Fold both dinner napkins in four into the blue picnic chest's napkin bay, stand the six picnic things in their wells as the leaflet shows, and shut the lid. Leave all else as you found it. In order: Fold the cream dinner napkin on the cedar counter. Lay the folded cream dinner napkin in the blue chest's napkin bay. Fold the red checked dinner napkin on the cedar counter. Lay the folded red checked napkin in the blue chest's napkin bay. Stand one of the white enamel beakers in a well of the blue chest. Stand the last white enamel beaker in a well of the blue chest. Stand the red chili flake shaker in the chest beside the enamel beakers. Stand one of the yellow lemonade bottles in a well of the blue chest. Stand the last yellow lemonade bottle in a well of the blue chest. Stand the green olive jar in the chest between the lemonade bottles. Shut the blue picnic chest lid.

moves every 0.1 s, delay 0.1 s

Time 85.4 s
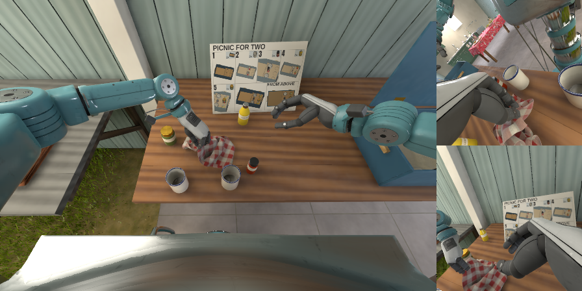C557 R539587328418557499498500600026t515526624i521567625m504567625e629546254 L481622331499600500411499545000t517463625i522450625m503453625e410554300 E500557

R493496501500500505500 L501451500500473499500
R494496501500500504500 L501452499500471500500
R494497502500500503500 L502453499499472500500
R495498502500500503500 L502453499499473500500e485466492
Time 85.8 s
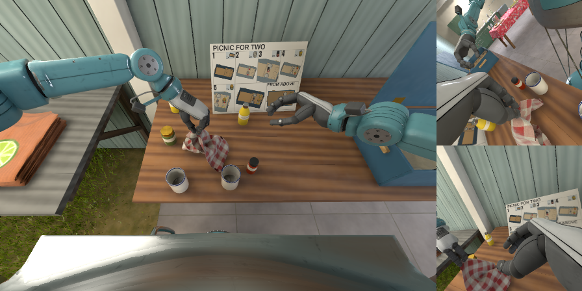C557 R535585329414550499498500600026t515526624i521567625m504567625e628548256 L481601330500600501401500513000t517463625i522449626m503454625e400541297 E500557

R495498501500500504500 L502453500499474499500e488465492
R495497501500500504500 L502453499499474499500e492464492
R495497501500500503500 L501453499499474500500
R495497502500501503500 L502452500500474500500
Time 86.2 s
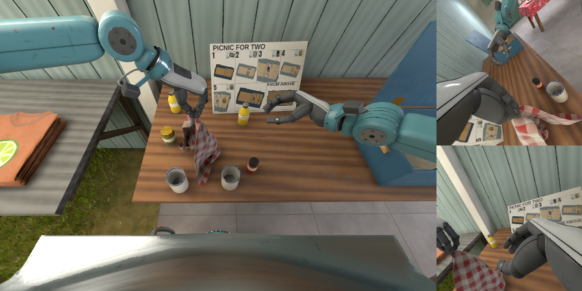C557 R533584329411546499498500600026t515526624i521567625m504567625e628549257 L482581330500600500403500475000t517463625i522449626m503454625e394527294 E500557

R495498501499501503500 L502453500500473500500
R495497501499500504500 L502453499499473500500
R495497501500500504500 L502453499499473500500e508464492
R495497502500500503500 L502453499500474500500e511463491
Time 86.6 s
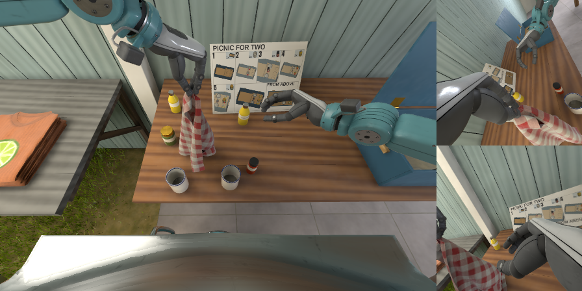C557 R531582330409541499499501600026t515526624i521567625m504567625e627551258 L482561330500600500420500440000t518463625i522449626m503454625e395513291 E500557

R495497502500500503500 L502453500500474500500e514464491
R495497502500500503500 L502453500500474500500m502510494e517466491
R495498501500500503500 L502456500500475500500e519468491
R496498501500500503500 L502465499500480500500
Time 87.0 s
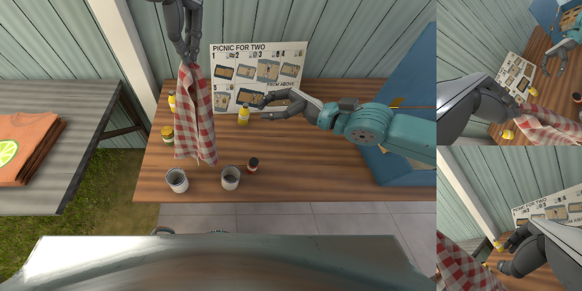C557 R528581331407537499499500600026t515526624i521567625m504567625e626553259 L483541330500600500448500415000t518463625i522449626m503454625e400498287 E500557

L501476499500487500500
R499500500 L500488500500494500500
R499500500 L500497500500498500500
hold
